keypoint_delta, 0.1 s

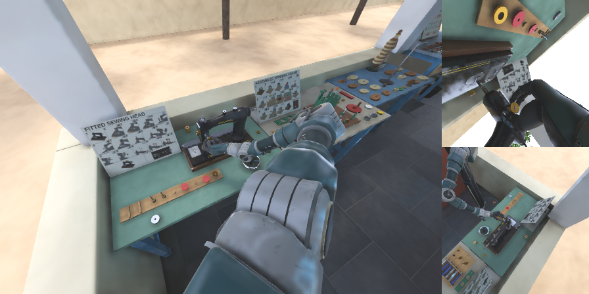R -58 611 556, -48 1 88, -81 36 -46, 17, tips 15 32 123, 24 63 125, 6 65 125, -10 40 58, -21 40 53. Base. Head -57 50. Camera 796, 0 77 64, 100 0 0

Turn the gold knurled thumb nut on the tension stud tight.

R500500500487508492509492504t502519493i498489496m500490496r500501499l500501498 B500500500
